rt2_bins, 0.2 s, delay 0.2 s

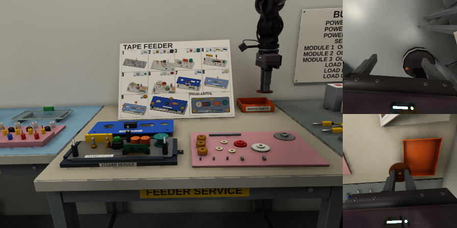R 329 -622 99, 0 1 -100, 64 -77 -1, 21. L 486 354 159, 0 0 -100, 0 -100 0, 110. Base. Camera -14 278 307, 63 -71 -31, -76 -65 -4

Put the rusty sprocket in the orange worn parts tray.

0 138 117 107 128 128 128 255 128 128 128 128 128 128 0 128 128 128
